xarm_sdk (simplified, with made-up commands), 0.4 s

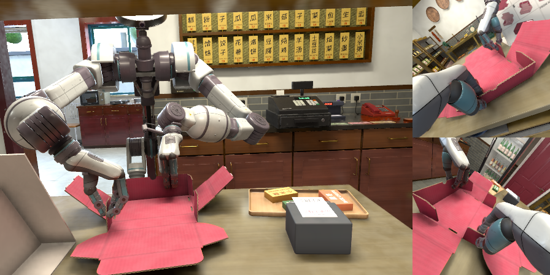R 858 -120 65, -3 0 -100, -1 100 0, 0, tips 23 47 152, 33 65 155, 6 65 153. L 653 52 47, 11 -1 -99, -99 5 -11, 0, tips 22 -49 153, 29 -66 154, 5 -66 152. Base. Camera 1620 1 386, -96 18 -19, 19 98 -4
right.set_servo_cartesian([857.7, -120.1, 65.1, -179.9, -1.4, -179.4])
right.set_gripper_position(0)
right.move_thumb(22.7, 47.0, 152.5)
right.move_index(33.0, 64.5, 154.8)
right.move_middle(5.8, 64.7, 152.6)
left.set_servo_cartesian([653.2, 51.6, 46.5, -173.6, -0.2, -93.0])
left.set_gripper_position(0)
left.move_thumb(21.8, -48.9, 152.8)
left.move_index(28.8, -66.3, 153.7)
left.move_middle(5.5, -66.3, 151.9)
base.move(0.0, 0.0, 0.0)

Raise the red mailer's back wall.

right.set_servo_cartesian([828.0, -114.1, 74.3, -180.4, 6.7, -179.2])
right.set_gripper_position(3)
right.move_thumb(24.6, 71.8, 142.8)
right.move_index(29.0, 46.2, 146.6)
right.move_middle(6.5, 60.1, 150.6)
left.set_servo_cartesian([654.5, 53.2, 34.6, -174.2, -0.1, -92.9])
left.move_thumb(24.3, -73.8, 142.2)
left.move_index(28.8, -51.4, 147.5)
left.move_middle(5.9, -61.8, 150.4)
base.move(-0.3, -0.1, 0.0)
